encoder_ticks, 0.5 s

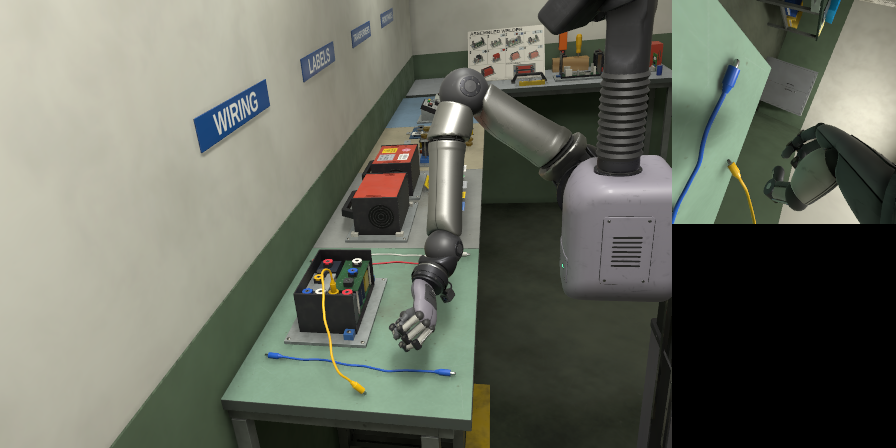R joints 133 4 33 127 -45 38 -79, 404 137 935, 73 41 -55, -47 88 3, 6, tips 15 25 89, 15 52 90, 5 37 61, -8 34 54. Torso joints 745. Base. Camera 236 927 1523, 27 -87 -40, -96 -24 -12
3559,2098,2428,3496,1540,2475,1153,6,15,25,89,15,52,90,5,37,61,-8,34,54,745,0,0,2048

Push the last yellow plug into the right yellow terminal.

3525,1914,2512,3432,2067,2576,943,13,14,22,90,14,57,91,5,37,63,-8,34,56,745,0,0,2048
